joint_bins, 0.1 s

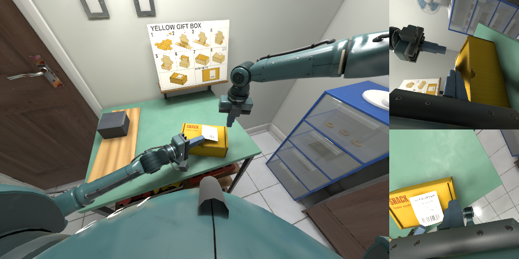R joints 112 19 -126 85 116 -64 55, 509 -98 899, 0 1 -100, -1 -100 -1, 0. L joints 15 39 -50 117 8 -11 -62, 441 15 867, 64 -76 -11, -8 8 -99, 0. Torso joints 352. Base. Head 6 47. Camera 108 8 1280, 68 7 -73, 10 -100 0

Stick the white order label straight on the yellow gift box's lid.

128 128 128 128 128 128 128 0 128 128 128 128 128 128 128 0 128 128 128 128 128 128
